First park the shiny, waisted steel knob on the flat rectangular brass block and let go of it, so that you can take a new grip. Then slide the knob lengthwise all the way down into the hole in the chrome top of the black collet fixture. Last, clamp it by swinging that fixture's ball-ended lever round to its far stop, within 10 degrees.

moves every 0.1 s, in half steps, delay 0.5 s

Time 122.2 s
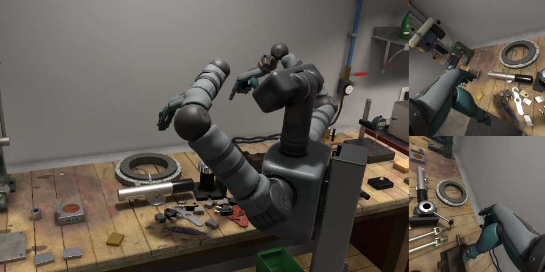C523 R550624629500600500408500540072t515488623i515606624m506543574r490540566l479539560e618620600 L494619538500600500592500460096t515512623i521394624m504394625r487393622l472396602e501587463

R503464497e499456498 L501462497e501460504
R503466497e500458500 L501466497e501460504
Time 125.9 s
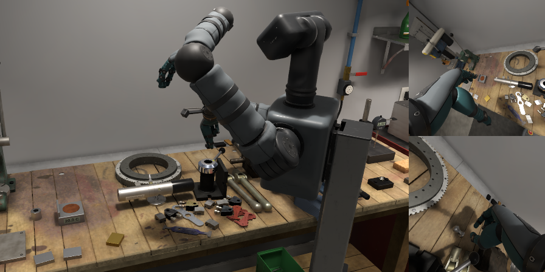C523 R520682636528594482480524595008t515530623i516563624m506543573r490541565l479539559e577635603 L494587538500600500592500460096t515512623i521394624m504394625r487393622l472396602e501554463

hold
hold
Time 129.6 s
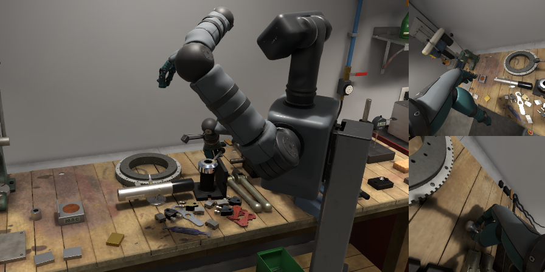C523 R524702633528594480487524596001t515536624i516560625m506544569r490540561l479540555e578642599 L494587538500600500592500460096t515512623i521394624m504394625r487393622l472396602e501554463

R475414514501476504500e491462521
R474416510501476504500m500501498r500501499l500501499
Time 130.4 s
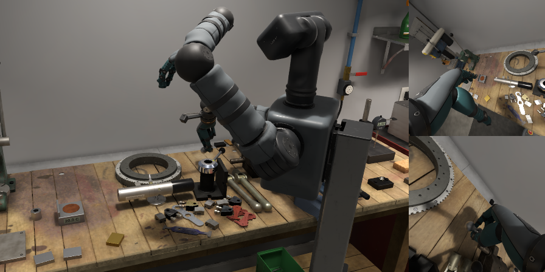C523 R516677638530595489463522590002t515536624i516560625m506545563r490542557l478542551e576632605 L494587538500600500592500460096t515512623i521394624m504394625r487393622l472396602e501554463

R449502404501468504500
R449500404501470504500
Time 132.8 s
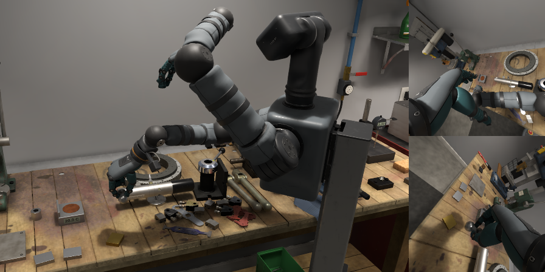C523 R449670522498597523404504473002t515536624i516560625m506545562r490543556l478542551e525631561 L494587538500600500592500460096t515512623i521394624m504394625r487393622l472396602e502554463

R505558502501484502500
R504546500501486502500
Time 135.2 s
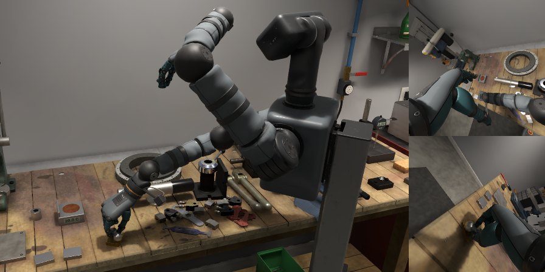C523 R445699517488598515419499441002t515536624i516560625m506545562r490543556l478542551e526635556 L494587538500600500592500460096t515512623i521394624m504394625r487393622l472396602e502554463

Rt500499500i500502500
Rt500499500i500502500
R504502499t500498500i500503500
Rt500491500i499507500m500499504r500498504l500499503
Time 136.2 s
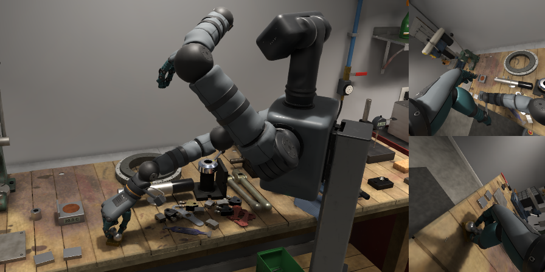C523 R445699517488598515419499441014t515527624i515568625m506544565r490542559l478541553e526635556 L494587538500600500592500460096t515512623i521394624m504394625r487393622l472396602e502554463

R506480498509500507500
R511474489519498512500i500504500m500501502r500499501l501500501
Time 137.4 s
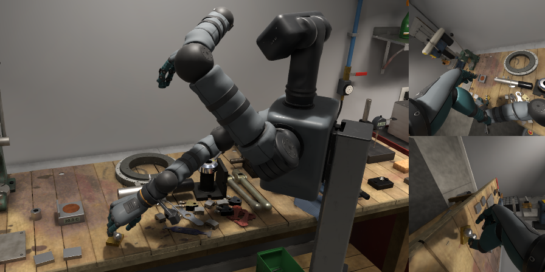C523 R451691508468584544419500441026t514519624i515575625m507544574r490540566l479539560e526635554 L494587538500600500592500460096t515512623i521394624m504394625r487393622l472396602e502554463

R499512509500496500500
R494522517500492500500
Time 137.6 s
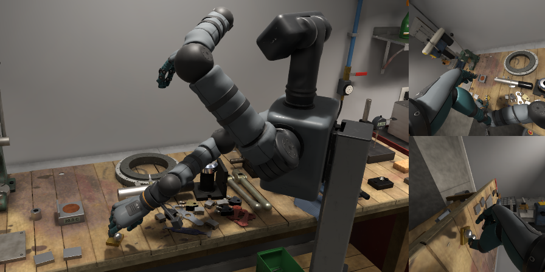C523 R452691508467583545419500441026t514519624i515575625m507544574r490540566l479539560e526636553 L494587538500600500592500460096t515512623i521394624m504394625r487393622l472396602e502554463

R491530522500492500500
R493530520
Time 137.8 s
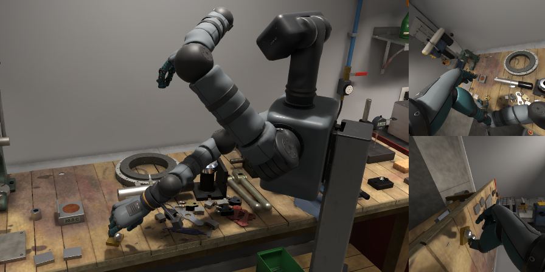C523 R452691508467583545419500441026t514519624i515575625m507544574r490540566l479539560e527637553 L494587538500600500592500460096t515512623i521394624m504394625r487393622l472396602e502554463

R493526515
R493520511
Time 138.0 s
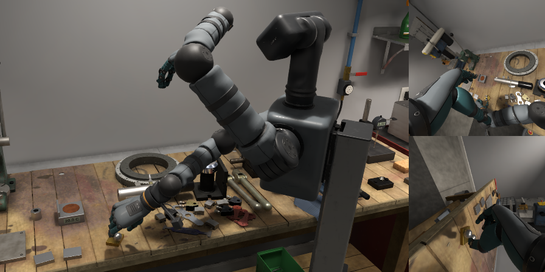C523 R452691508466583545420499440026t514519624i515575625m507544574r490540566l479539560e527637553 L494587538500600500592500460096t515512623i521394624m504394625r487393622l472396602e502554463

R498512505
hold
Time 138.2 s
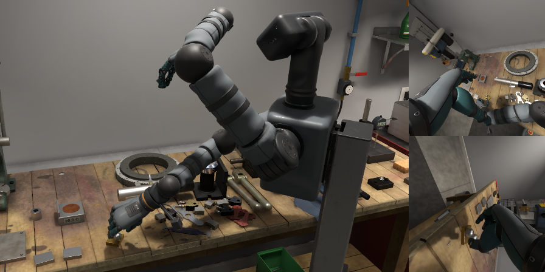C523 R450695511465583543422500437026t514519624i515575625m507544574r490540566l479539560e527638555 L494587538500600500592500460096t515512623i521394624m504394625r487393622l472396602e502554463

hold
Rt500503500i500498500
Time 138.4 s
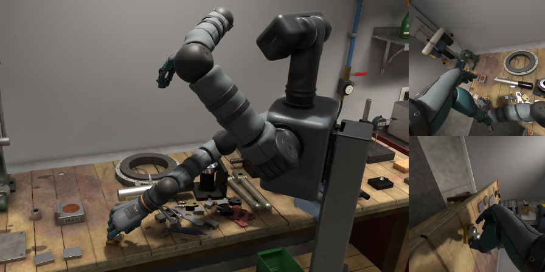C523 R449698512465583543422500437026t514519624i515575625m507544574r490540566l479539560e528639554 L494587538500600500592500460096t515512623i521394624m504394625r487393622l472396602e502554463

Rt500505500i500495500
hold
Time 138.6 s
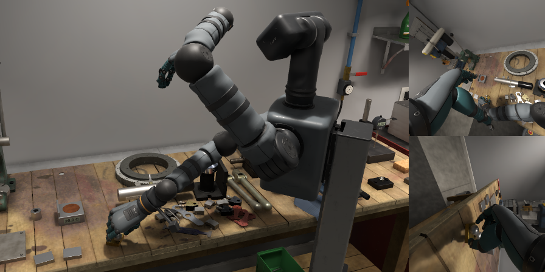C523 R448699513465583543422500437026t514519624i515575625m507544574r490540566l479539560e528639554 L494587538500600500592500460096t515512623i521394624m504394625r487393622l472396602e502554463

Rt500505500i500495500
Rt500504500i500495500
Rt500504500i500495500
Rt500504500i500495500
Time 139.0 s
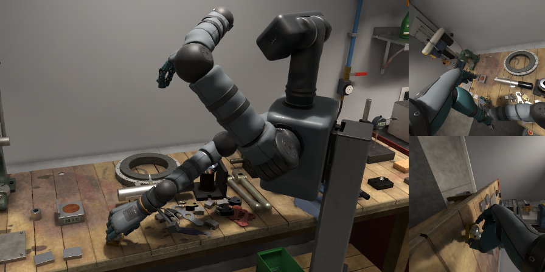C523 R448699513465583543422500437024t514520624i515574625m507544574r490540566l479539560e528639554 L494587538500600500592500460096t515512623i521394624m504394625r487393622l472396602e502554463

Rt500504500i500495500
Rt500501500i500499500
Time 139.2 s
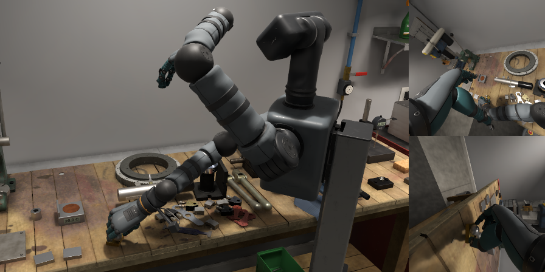C523 R448699513465583543422500437019t515523624i515571625m507544574r490540566l479539560e528639554 L494587538500600500592500460096t515512623i521394624m504394625r487393622l472396602e502554463

Rt501508498i501492498m500500499r500500499l500500499
Rt502515495i503485495m500500497r500500497l501500497
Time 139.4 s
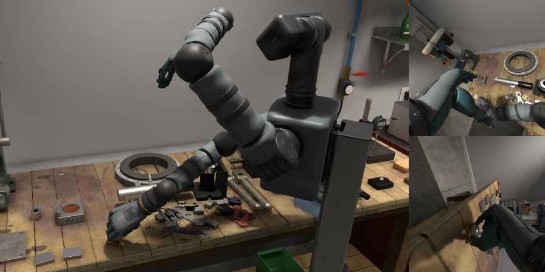C523 R448699513465583543422500437015t515526624i515568625m507544574r490540566l479539560e528639554 L494587538500600500592500460096t515512623i521394624m504394625r487393622l472396602e502554463

Rt502520493i503481493
Rt502519494m500500497r500500497l501501497
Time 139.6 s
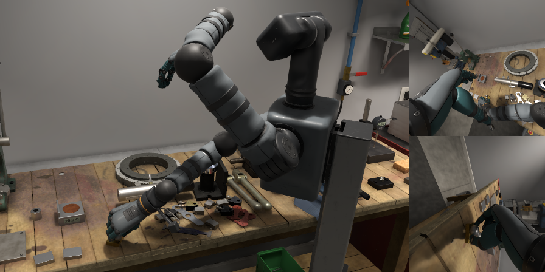C523 R448699513465583543422500437012t515527625i515566626m507544574r490540566l479539560e528639554 L494587538500600500592500460096t515512623i521394624m504394625r487393622l472396602e502554463

Rt502519494i503481493m500500497r500500497l501501497
Rm500500497
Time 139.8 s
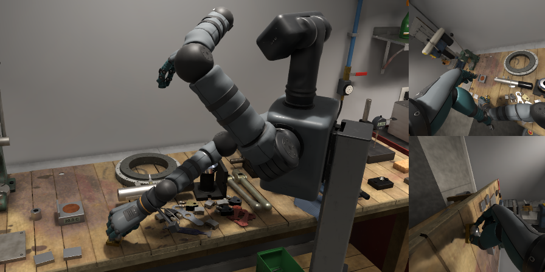C523 R448699513465583543422500437012t515528625i515565626m507544574r490540566l479539560e528639554 L494587538500600500592500460096t515512623i521394624m504394625r487393622l472396602e502554463

Rt502520494m500500497r500500497l500500498
hold
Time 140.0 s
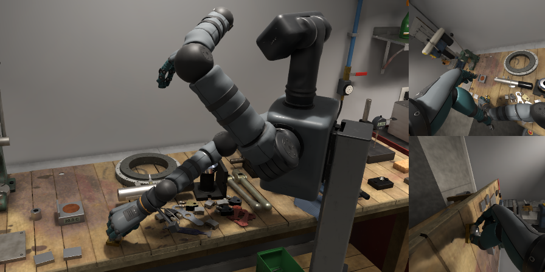C523 R448699513465583543422500437010t515529624i516564625m507544572r490540564l479539558e528639554 L494587538500600500592500460096t515512623i521394624m504394625r487393622l472396602e502554463

R503498501m500500497r500501497l500500498
R503478501495500498500
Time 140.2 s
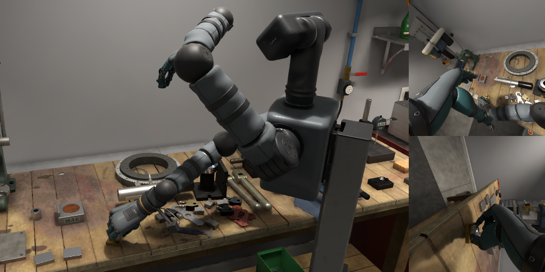C523 R448699513465583543422500437010t515529624i515564625m507544570r490540562l479540556e528639554 L494587538500600500592500460096t515512623i521394624m504394625r487393622l472396602e502554463

R501454502489502493500m500500497l500501498
R501432502484504491500m500500497r499501499
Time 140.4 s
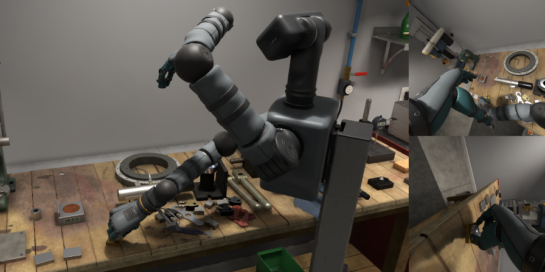C523 R448699513465583543422500437010t515529624i515564625m507544569r490540561l479540555e528639554 L494587538500600500592500460096t515512623i521394624m504394625r487393622l472396602e502554463

R501418504479504491500
R501412504479504491500
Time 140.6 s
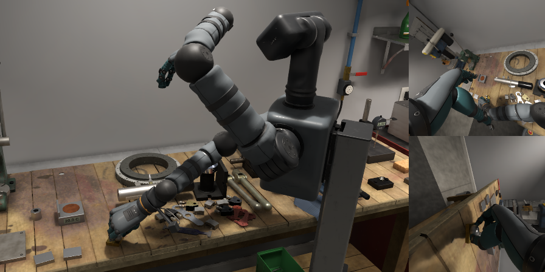C523 R448699513465583543422500437010t515529624i516564625m507544567r491540559l479540553e528639554 L494587538500600500592500460096t515512623i521394624m504394625r487393622l472396602e502554463

R502414506479504489500m500501500r500501499l500501499
R510420515476506488500
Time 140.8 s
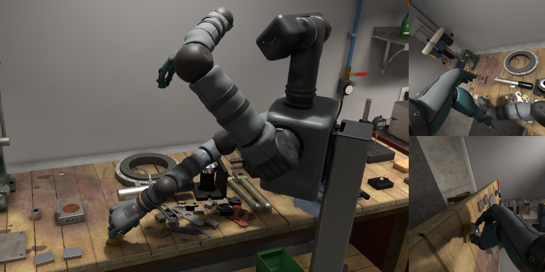C523 R448696513466585541422499437010t515529624i516564625m507544565r491541557l479540552e528638555 L494587538500600500592500460096t515512623i521394624m504394625r487393622l472396602e502554463

R523428532474506486500
R541450551471506485500
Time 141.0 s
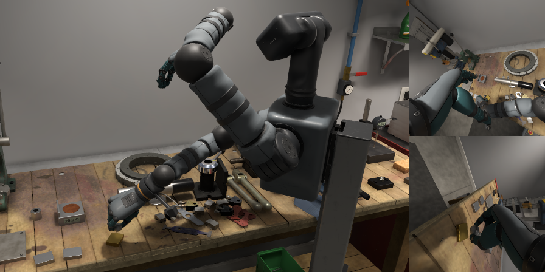C523 R448686513471590534421497439010t515529624i516564625m507544563r490541557l479541551e526633561 L494587538500600500592500460096t515512623i521394624m504394625r487393622l472396602e502554463

R554472569470508483500
R562486579470508483500
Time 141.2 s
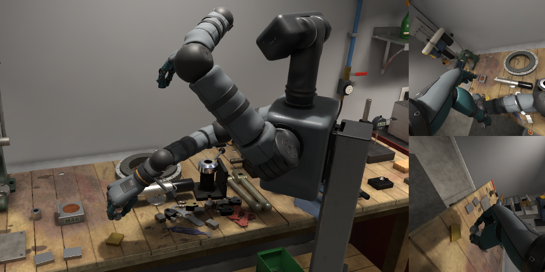C523 R449676513475593527420496440010t515529624i516564625m507544563r490542557l478541551e526629564 L494587538500600500592500460096t515512623i521394624m504394625r487393622l472396602e502554463

R567492582468506484500
R567496582468506484500
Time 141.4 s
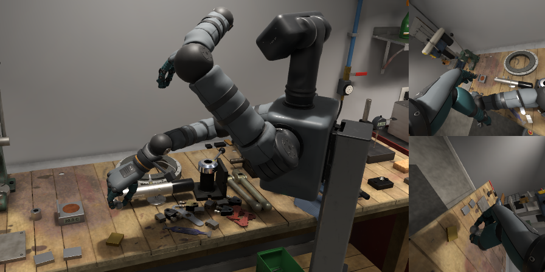C523 R451668516481597518418494443010t515529624i516564625m507545563r490542556l478542551e527627570 L494587538500600500592500460096t515512623i521394624m504394625r487393622l472396602e502554463

R567498582470508483500e575498563
R567498582470508483500
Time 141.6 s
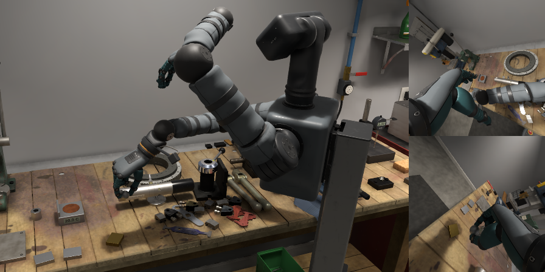C523 R456664523487599507416493446010t515529624i516564625m507545563r490542556l478542551e532627578 L494587538500600500592500460096t515512623i521394624m504394625r487393622l472396602e502554463

R565498582470506483500
R565498582470506482500
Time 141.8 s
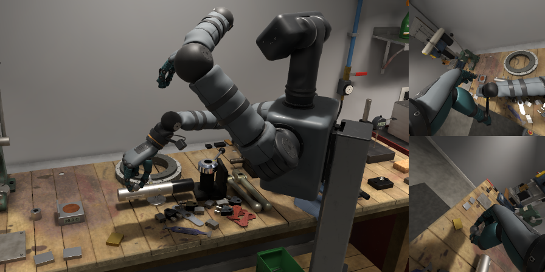C523 R464663532493600495414491449010t515529624i516564625m507545563r490542556l478542551e540629587 L494587538500600500592500460096t515512623i521394624m504394625r487393622l472396602e502554463

R565498582470508482500
R566498580470508483500
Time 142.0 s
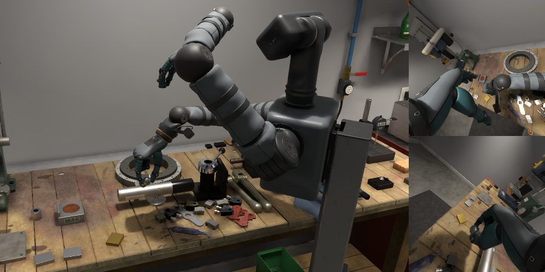C523 R471662541499599484412491452010t515529624i516564625m507545563r490542556l478542551e548629595 L494587538500600500592500460096t515512623i521394624m504394625r487393622l472396602e502554463

R566498578468506484500
R566498578468506484500
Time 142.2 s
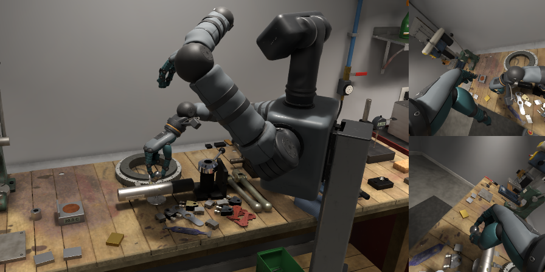C523 R478662549504596472411491456010t515529624i516564625m507545563r490542556l478542551e558629600 L494587538500600500592500460096t515512623i521394624m504394625r487393622l472396602e502554463

R565498576470506483500
R567498575470506483500
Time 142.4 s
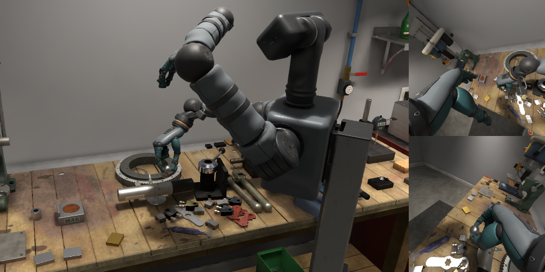C523 R486661559509592461409492459010t515529624i516564625m507545563r490542556l478542551e566629604 L494587538500600500592500460096t515512623i521394624m504394625r487393622l472396602e502554463

R567498575470506483500
R565498576470506483500e512488504
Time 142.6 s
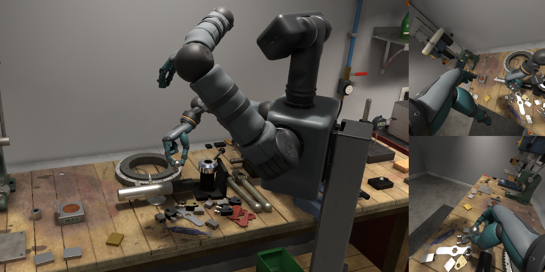C523 R493660567513586450407493463010t515529624i516564625m507545563r490542556l478542551e574628606 L494587538500600500592500460096t515512623i521394624m504394625r487393622l472396602e502554463

R560500569471504485500e499492503
R540514543481502488500
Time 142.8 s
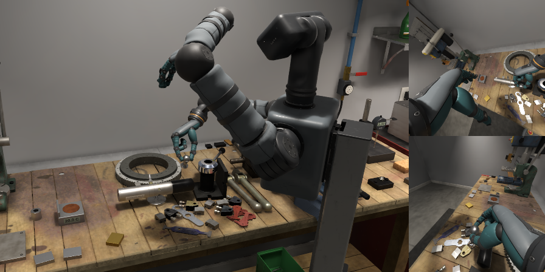C523 R498660574516580443406494465010t515529624i515564625m507545563r490542556l478542551e577628606 L494587538500600500592500460096t515512623i521394624m504394625r487393622l472396602e501554463

R519528516489502493500
R506522500
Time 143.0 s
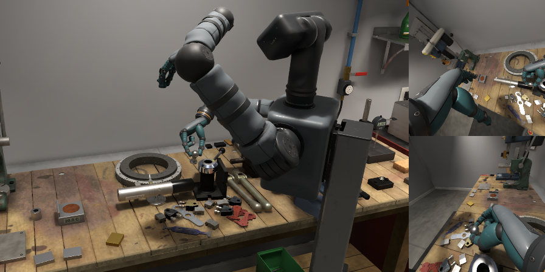C523 R507659585519570431405496469010t515529624i515564625m507545563r490542556l478542551e583627607 L494587538500600500592500460096t515512623i521394624m504394625r487393622l472396602e501554463

R500508496499500498500
hold
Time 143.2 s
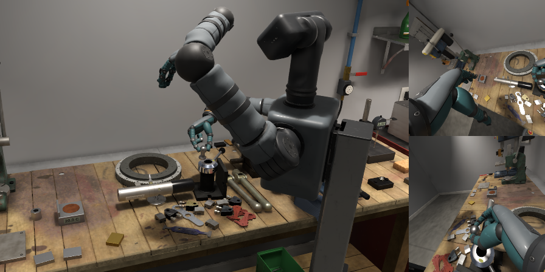C523 R514658593521561423404498471010t515529624i515564625m507545563r490542556l478542551e584626608 L494587538500600500592500460096t515512623i521394624m504394625r487393622l472396602e501554463

hold
hold
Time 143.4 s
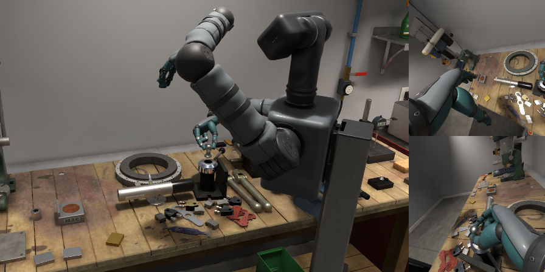C523 R516661596522556420404499473010t515529624i515564625m507545563r490542556l478542551e583627607 L494587538500600500592500460096t515512623i521394624m504394625r487393622l472396602e501554463

hold
R500500496
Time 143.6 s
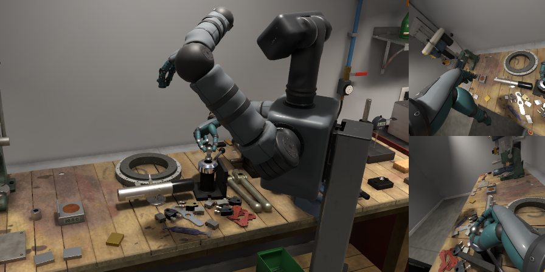C523 R516662596522556420404499473010t515529624i515564625m507545563r490542556l478542551e583628607 L494587538500600500592500460096t515512623i521394624m504394625r487393622l472396602e501554463

R500500494
R500500494
hold
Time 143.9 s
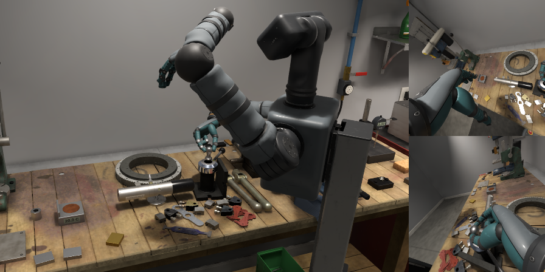C523 R516662596523556420404500473010t515529624i515564625m507545563r490542556l478542551e582628607 L494587538500600500592500460096t515512623i521394624m504394625r487393622l472396602e501554463

hold
R503508497
R503516497
